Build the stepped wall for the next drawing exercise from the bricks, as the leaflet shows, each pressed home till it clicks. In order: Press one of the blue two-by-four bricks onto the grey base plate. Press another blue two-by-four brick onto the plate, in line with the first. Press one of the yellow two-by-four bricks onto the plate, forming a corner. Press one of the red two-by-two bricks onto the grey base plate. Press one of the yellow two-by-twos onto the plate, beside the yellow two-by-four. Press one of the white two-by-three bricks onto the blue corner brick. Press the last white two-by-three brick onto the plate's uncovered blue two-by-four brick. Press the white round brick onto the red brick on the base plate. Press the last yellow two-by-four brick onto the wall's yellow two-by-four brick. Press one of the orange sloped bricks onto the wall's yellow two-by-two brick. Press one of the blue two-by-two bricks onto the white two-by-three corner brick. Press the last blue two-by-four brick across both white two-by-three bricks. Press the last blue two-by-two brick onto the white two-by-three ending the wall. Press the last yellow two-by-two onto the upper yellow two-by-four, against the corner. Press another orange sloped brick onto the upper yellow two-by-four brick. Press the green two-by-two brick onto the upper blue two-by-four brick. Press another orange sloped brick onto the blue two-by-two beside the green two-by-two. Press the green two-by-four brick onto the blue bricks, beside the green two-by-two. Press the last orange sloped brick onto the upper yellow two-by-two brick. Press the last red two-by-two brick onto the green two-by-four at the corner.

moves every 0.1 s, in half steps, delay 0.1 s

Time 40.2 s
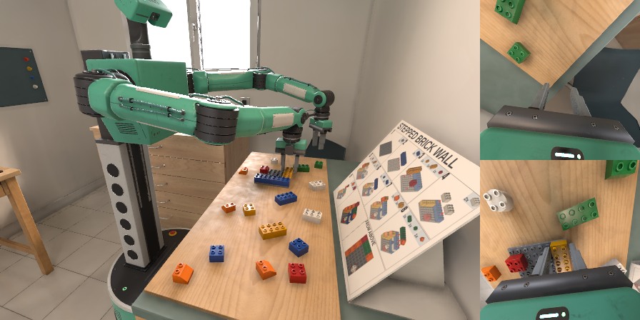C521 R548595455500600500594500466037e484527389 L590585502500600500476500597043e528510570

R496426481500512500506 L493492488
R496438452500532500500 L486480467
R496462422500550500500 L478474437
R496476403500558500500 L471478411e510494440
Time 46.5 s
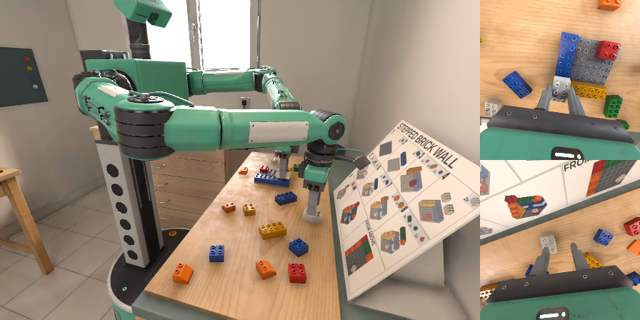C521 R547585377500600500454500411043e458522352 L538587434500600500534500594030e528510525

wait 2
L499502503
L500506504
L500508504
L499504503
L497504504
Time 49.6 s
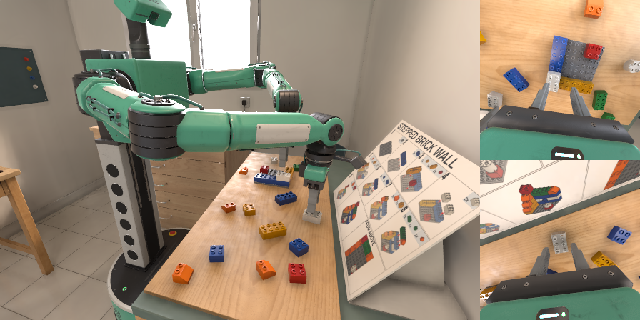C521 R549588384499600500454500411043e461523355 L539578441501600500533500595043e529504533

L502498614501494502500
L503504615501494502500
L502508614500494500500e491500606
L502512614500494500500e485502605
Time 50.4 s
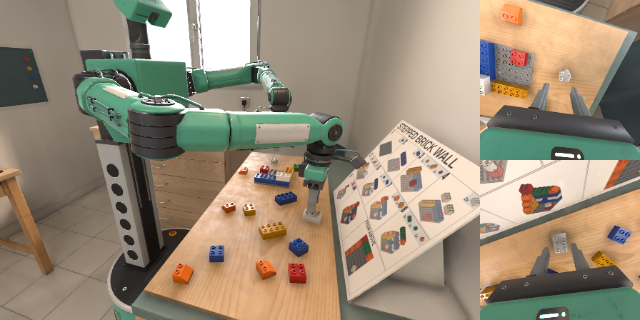C521 R549588384499600500454500411043e461523355 L540581489500600500524500597043e524504581

L499520528
hold
L497498499
hold
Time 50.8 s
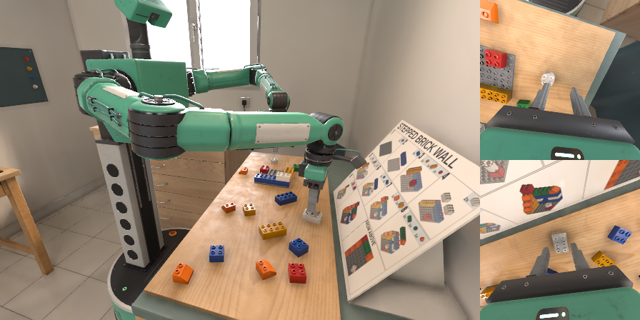C521 R549588384499600500454500411043e461523355 L540585495500600500523500597043e523506584

R498500501
R500508500
R501520497
R501530497
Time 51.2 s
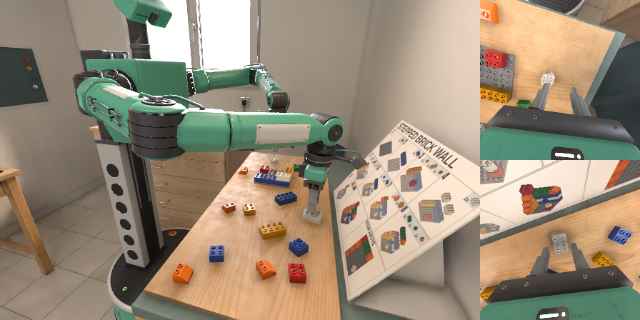C521 R550589384500600500454500411043e462524355 L540585495500600500523500597043e523506584

R499534498
R497526499
R497516499
R498504501
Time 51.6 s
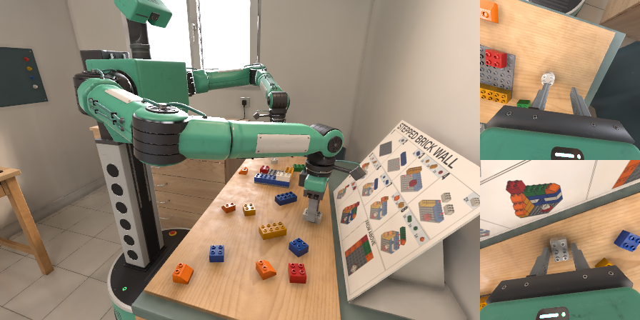C521 R550596384499600500455500411043e462527356 L540585495500600500523500597043e523506584

hold
hold
R498498501500502500460
R498498501500502500460
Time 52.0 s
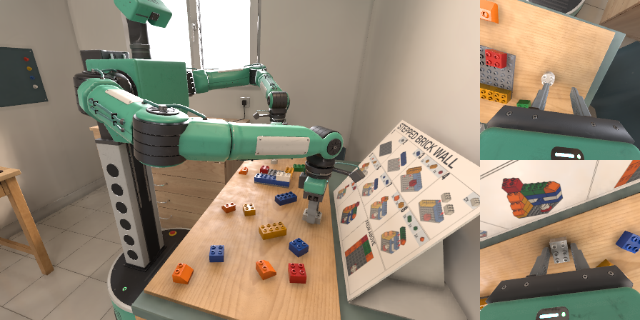C521 R550596384499600500455500411043e462527356 L540585495500600500523500597043e523506584

R498498501500500500460
R497498499500500500490
R497498499500500500490
R497498499500500500490
R498498501
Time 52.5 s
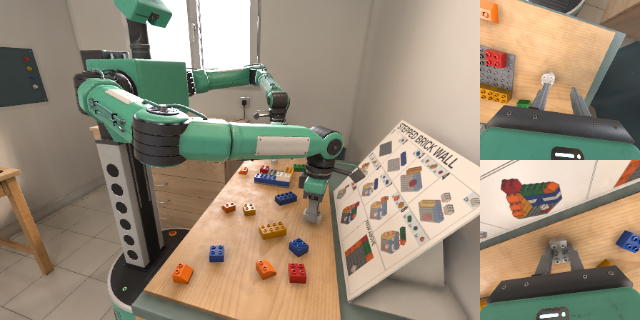C521 R550596384499600500454500411030e462527356 L540585495500600500523500597043e523506584

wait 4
R490474515500498500500
R480450534500496500500
R467438560499496498500
R455444580500496500500
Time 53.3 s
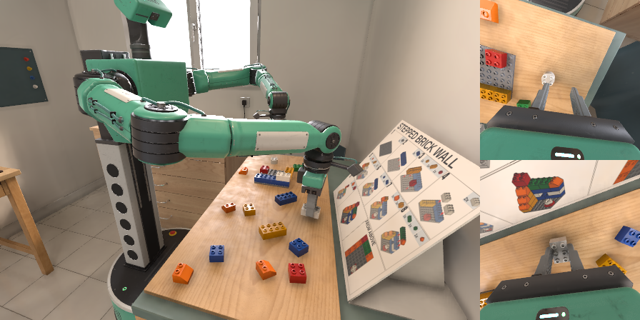C521 R548590388500600500455500411030e461524355 L540585495500600500523500597043e523506584

R451452592500494500500
R446460597501494502500
R445468599501494502500e513484511
R446472601501494502500e519486517
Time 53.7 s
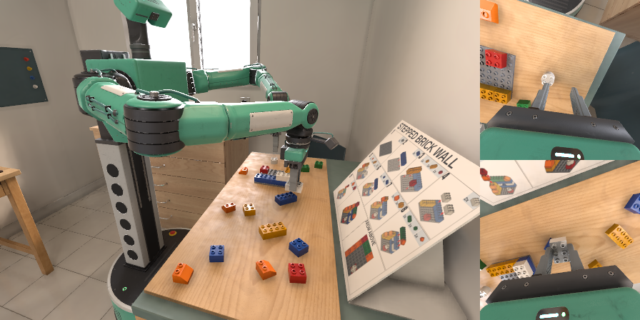C521 R538581407500600500459500409030e461520355 L540585495500600500523500597043e523506584

R445482602500494500500e520494519
R445490602500494500500e526500527
R445506599500494500500e527506528
R451520592503494501500
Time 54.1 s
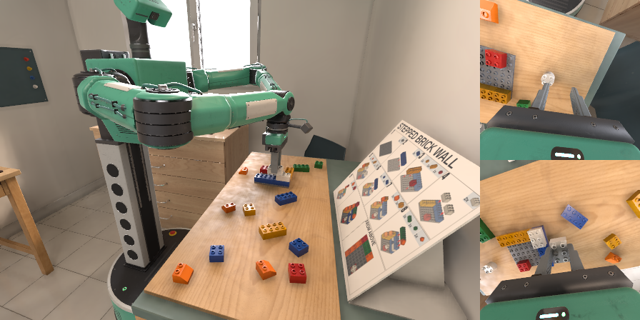C521 R526578428500600499463499407030e466519359 L540585495500600500523500597043e523505583

R463536569503494501500
R479542539
R488534516
R495518503
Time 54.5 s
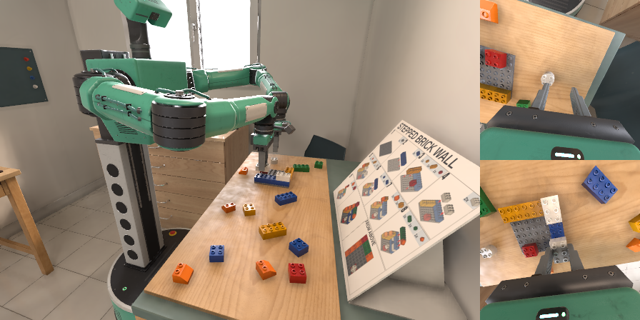C521 R520584440500600500466500406030e469522363 L540585495500600500523500597043e523505583

R497506499
hold
hold
hold
hold
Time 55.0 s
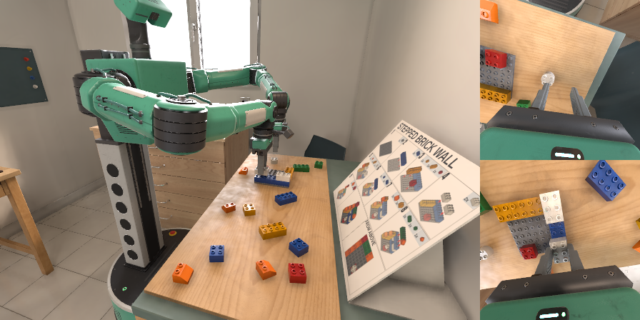C521 R520587441500600500466500406030e469524363 L540585495500600500523500597043e523505583

hold
hold
R497498499
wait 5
R497502499
R496506497
R496508497
R497506499
R498504501
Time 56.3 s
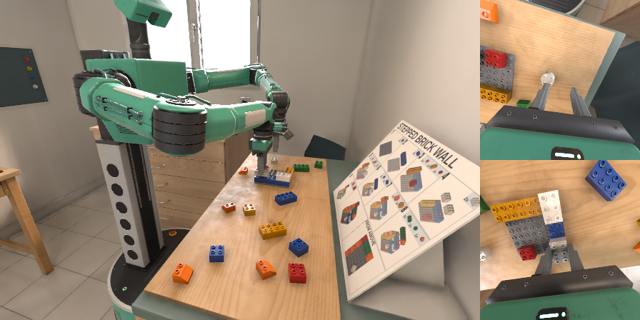C521 R520588441500600500466500406030e469525363 L540585495500600500523500597043e523505583

R498506501
R498510501
R497516499
R497522499
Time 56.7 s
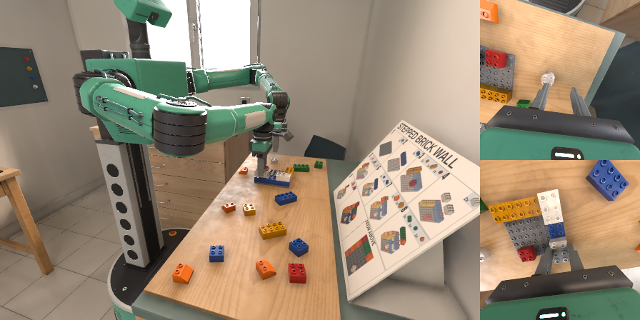C521 R520589441500600500466500406030e469525363 L540585495500600500523500597043e523505583

R497528499
R497524499498500501500
R497522499
R497512499
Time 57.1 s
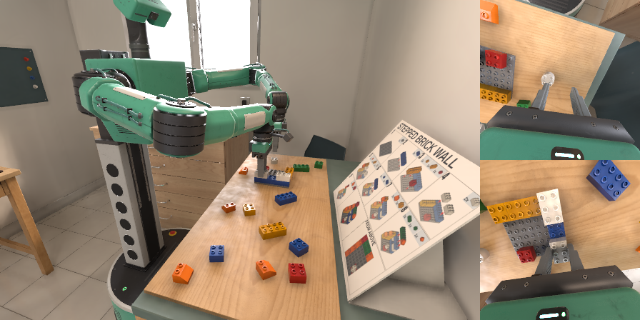C521 R520590441500600500466500406030e469526364 L540585495500600500523500597043e523505583

R497502499
R497500499
hold
hold
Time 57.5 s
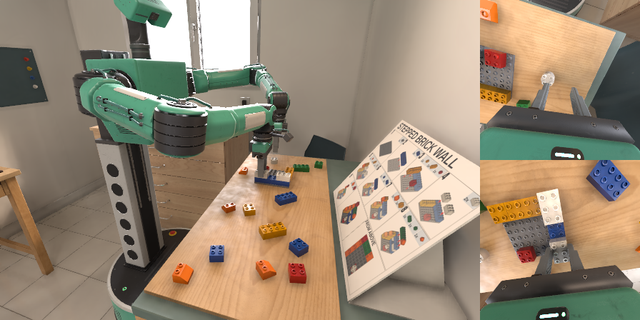C521 R520590441500600500466500406030e469526363 L540585495500600500523500597043e523506583

R496500500500500500510
R496500500500500500507
hold
hold
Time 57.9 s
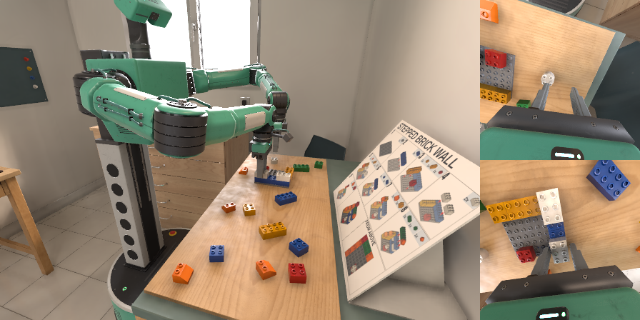C521 R520590441500600500466500406037e469526363 L540585495500600500523500597043e523505583

R498478501 L492504486
R498442501 L484516459
R498430480500496500506 L483518452
R499446445500486500500 L489510472
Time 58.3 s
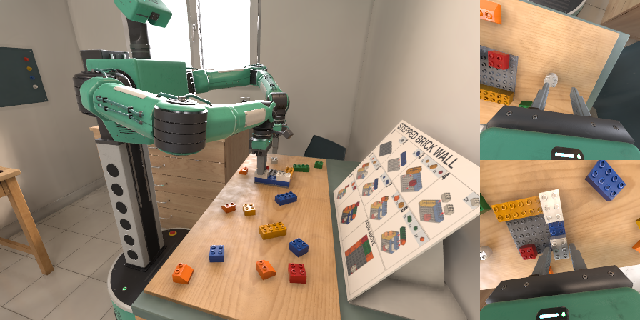C521 R520583441500600500466500406037e468521362 L539587490500600500523500597043e526507577

R498470414500480500500
R496486399500476500500 L497498499
R497498392500474500500
R498504389500472500500e439492449
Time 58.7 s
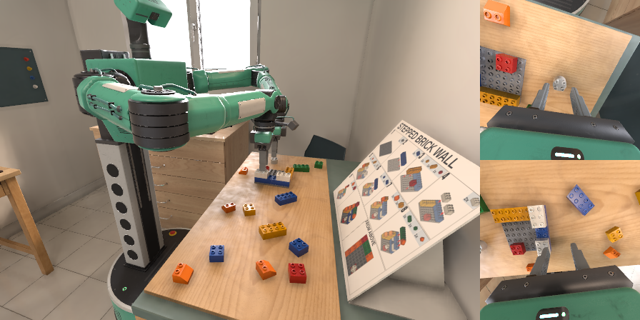C521 R520577423500600500480500402043e457519351 L538588488500600500523500597043e526507577

R498506389500474500500
R498508389500474500500
R499512391500474500500
R499514391498474501500
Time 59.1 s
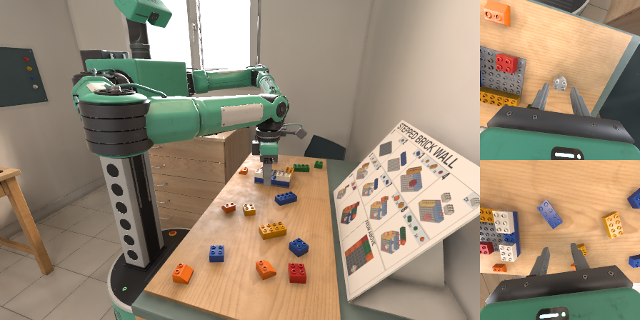C521 R520579402500600501497501400043e447518344 L538588488500600500523500597043e526507577

R499518391497474499500
R499522395499472498500
R498528407500474500500
R498530430500480500500
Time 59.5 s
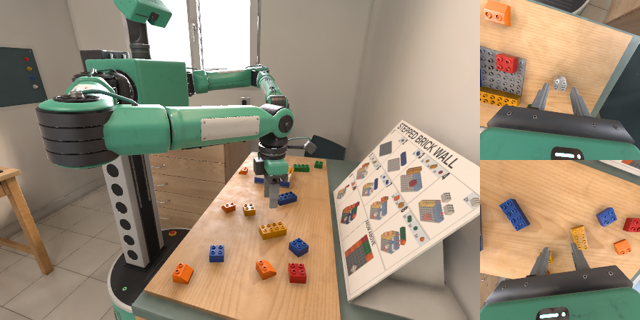C521 R520583379500600500517500401043e437520338 L538588488500600500523500597043e526507577

R498524460500488500500
R498510485
R499500498
R498498501497500499500
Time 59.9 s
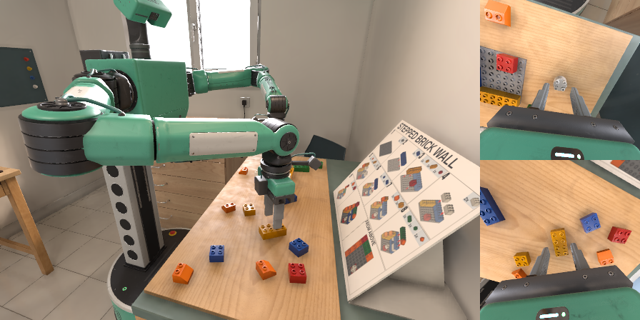C521 R519588369499600501526501404043e433522336 L538588487500600500523500597043e526507577

R498498501
hold
L498504501
L499514503
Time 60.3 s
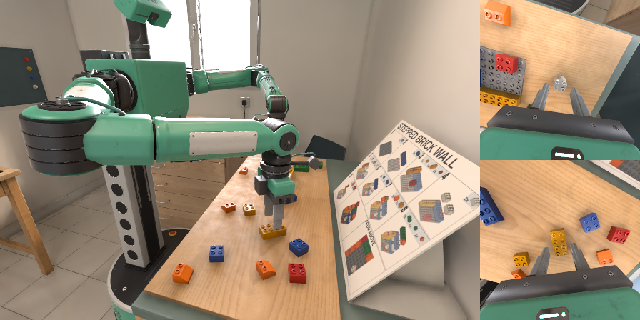C521 R519588369500600500526500404043e433522336 L538588487500600500523500597043e526508577

L499526503500498500500
L499534503e503512494
L498532501
L498520501
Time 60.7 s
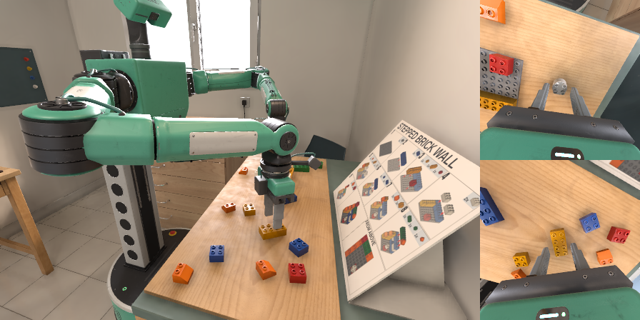C521 R519588369500600500526500404043e433521336 L538594488500600500522500598043e526510576

L498510501
hold
hold
L499498503499500498460
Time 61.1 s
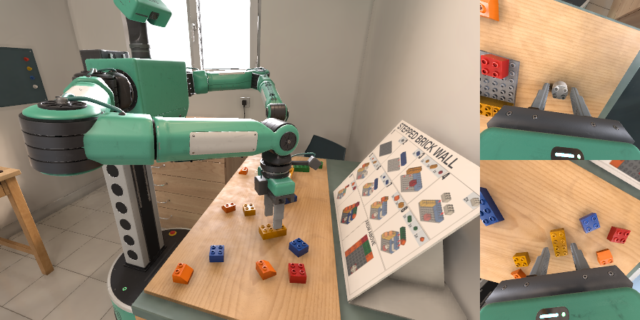C521 R519588369500600500526500404043e433521336 L538596488500600500522500598043e526511575

L499498503499500498460
L498498501500500500469
hold
hold
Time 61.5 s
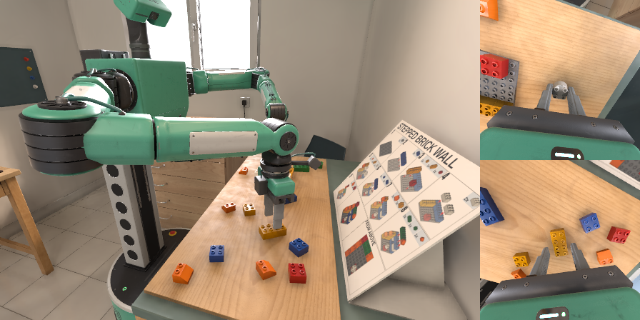C521 R519588369500600500526500404043e433521336 L538596488500600500522500598030e526511576

hold
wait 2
L491478489500504500500
L483456473500506500500
L470446446500508500500
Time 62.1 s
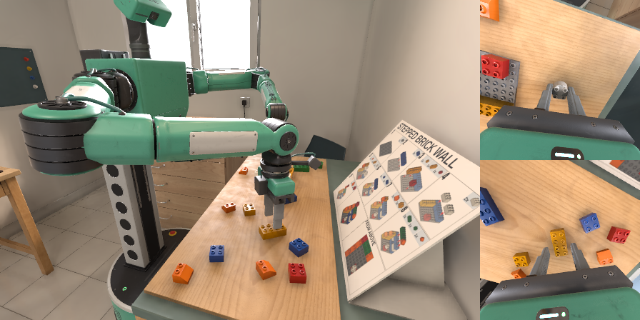C521 R519588369500600500526500404043e433521336 L538595487500600500523500597030e527510575

L458452425500510500500e515478428
L454466413500512500500e515482416
L454478413500512500500e512488411
L460494428500508500500e508500424
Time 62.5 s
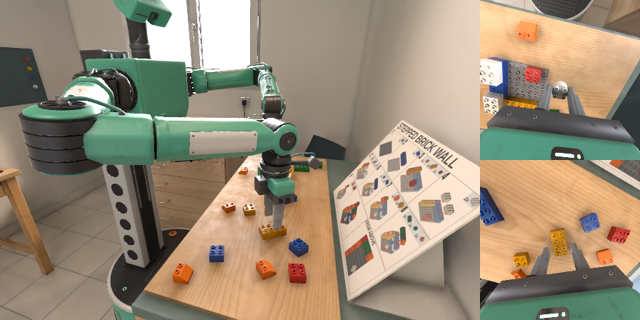C521 R519588369500600500526500404043e433522336 L529585470500600500531500595030e530505558

L472506449500506500500
L484510475
L494508494497502499500
hold
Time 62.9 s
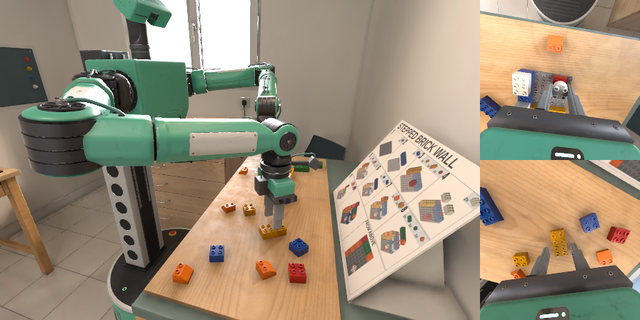C521 R519588369500600500526500404043e433522336 L524586461500600501534499594030e530506551

hold
hold
hold
hold
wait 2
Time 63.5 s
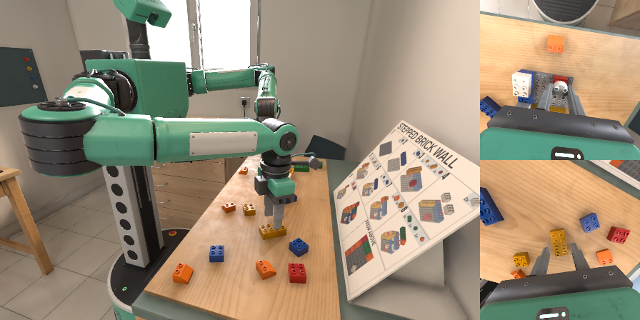C521 R519588369500600500526500404043e433522336 L524586461500600500535500594030e530506551

L498504501500498500500
L500508500
L500508500500498500500
L499506503
L497506504
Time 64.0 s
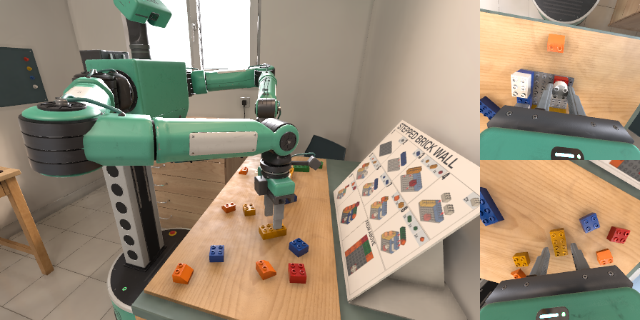C521 R519588369500600500526500404043e433522336 L525588461500600500533500594030e530507550

R499498503 L497506504
R499506503 L498510501
R502518503e506502503 L498516501
R502530503 L498518501
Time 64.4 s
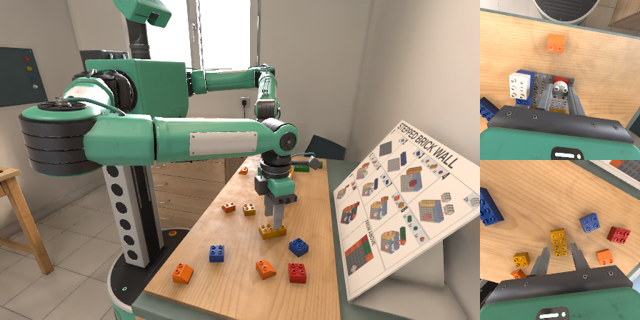C521 R519589369500600500526500404043e433522336 L525589461500600500533500594030e530508550

R501534502 L498516501
R500528500
R501518502500500500460
R499506503500500500460 L499508503
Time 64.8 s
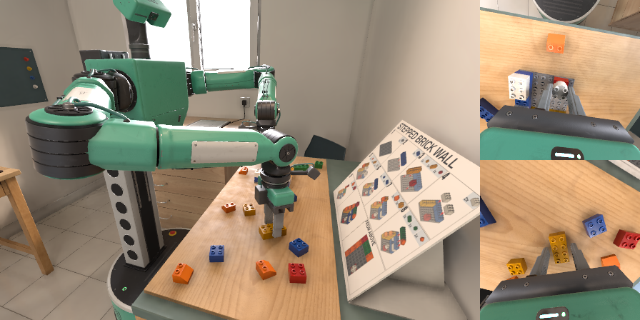C521 R520595369500600500526500404043e434524337 L525590461501600500533500594030e530508550

R499500503500500500464 L499502503
hold
L498500501
hold
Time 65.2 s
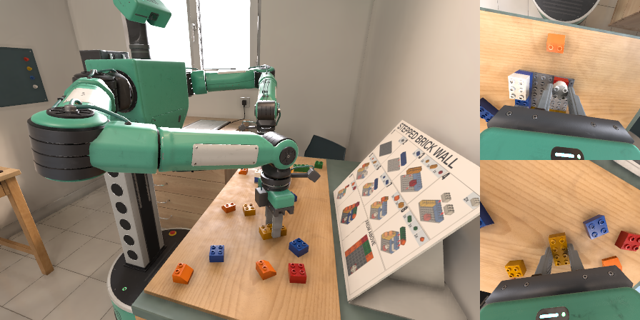C521 R520596369500600500526500404030e434524337 L525590461500600500533500594030e530508550

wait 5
R500500504
hold
hold
hold
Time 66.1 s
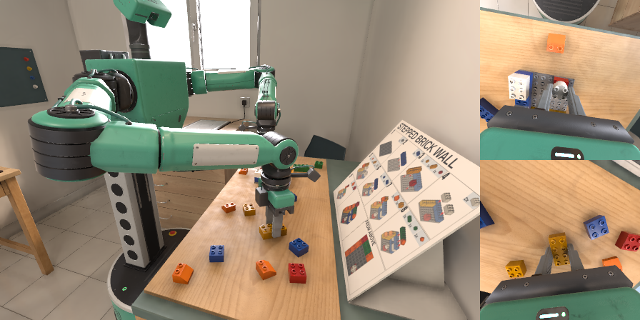C521 R520596369500600500526500404030e434524337 L525590461500600500533500594030e530508550

L499500503500500500510
L499500503500500500508
hold
hold
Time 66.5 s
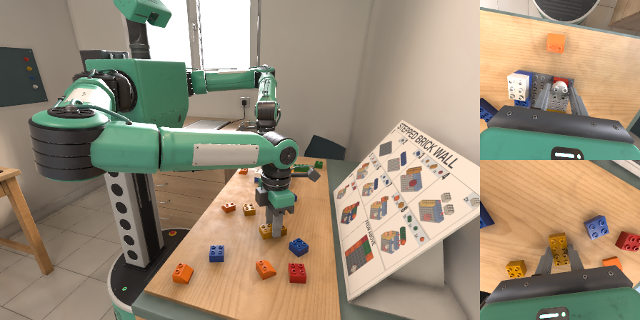C521 R520596369500600500526500404030e434524337 L525590461500600500533500594038e530508550

R501490513500494500500 L498480501
R508474535500484500500 L498444501
R518458561500476500500 L477436513500498500506
R525454587500468500500 L440462531500494500500e497472523
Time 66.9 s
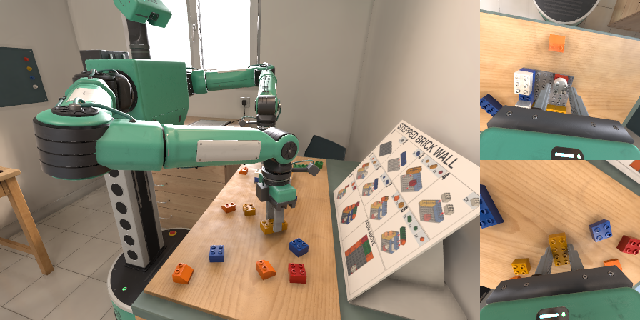C521 R521593374500600500533500406030e436524338 L524583460500600500533500594038e530506551

R531458600500464500500 L414500543500492500500e497488520
R533462603500464500500 L408524545500492500500
R533468603500464500500 L427528534500494500500
R533472603500464500500 L461516517
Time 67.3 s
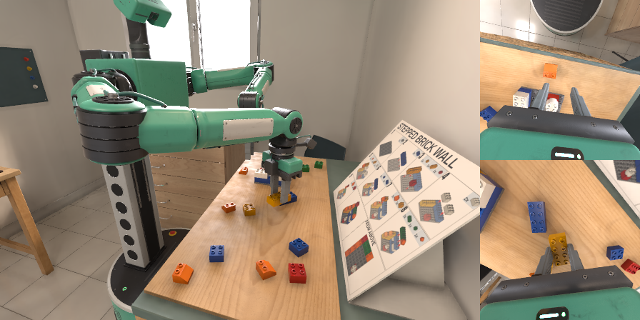C521 R529584396499600500559500419030e451520346 L506584469501600500528500596044e530504555

R532474606500464500500
R533476608502464499500
R533478608502464499500e569490567
R532482606499464498500
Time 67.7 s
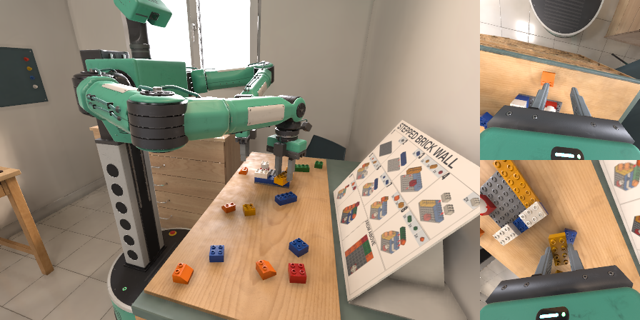C521 R536580418499600500578501437030e465519358 L505585470501600500527500596044e530504555

R533486608499462498500
R533494608500462500500
R528506595502466499500
R520520569502474499500
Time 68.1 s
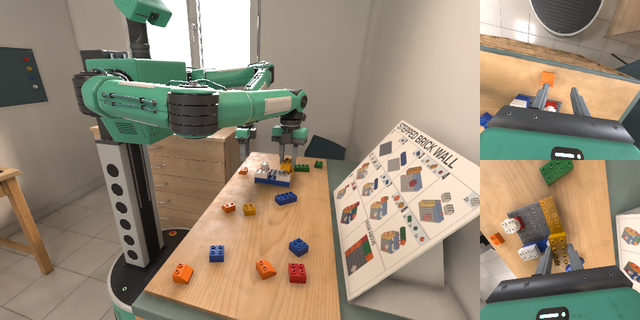C521 R543579440499600500592500460030e478518374 L505585470500600500527500596044e530504555

R510524538502484499500
R503518514
R498510501499498498500
hold
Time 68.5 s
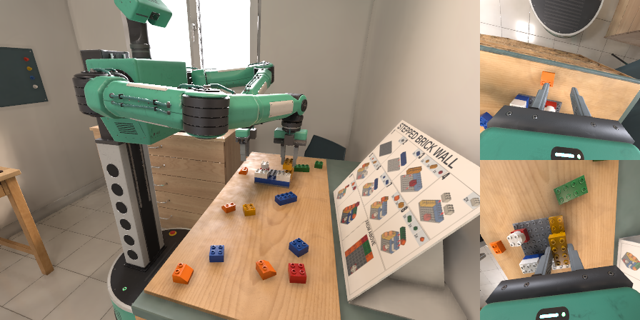C521 R545583445500600500594500467030e480520378 L505585470500600500528500596044e530504555

hold
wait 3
L499500498
R498498497
hold
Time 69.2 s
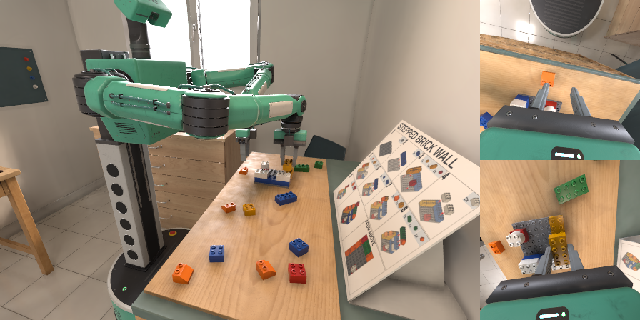C521 R545583445500600500594500467030e480521378 L505585469500600500527500596044e530504555

hold
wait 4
R498502501500502500500
R498506501
R497514502
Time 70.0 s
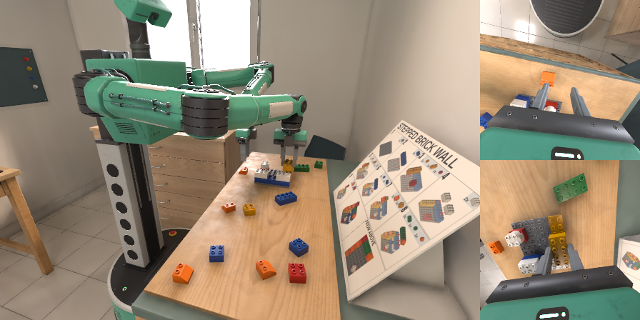C521 R545584445500600500594500466030e480521378 L505585469500600500527500596044e530504555

R497520502
R497518499
R498512497
R499506498
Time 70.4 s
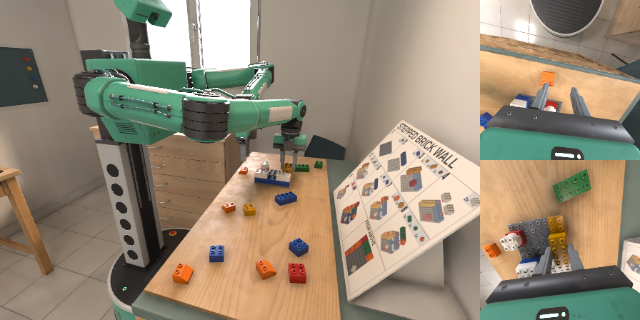C521 R545588444500600500594500466030e480523378 L505585469500600500527500596044e530504555

R497504499
R498504501
R498506501
R498510501
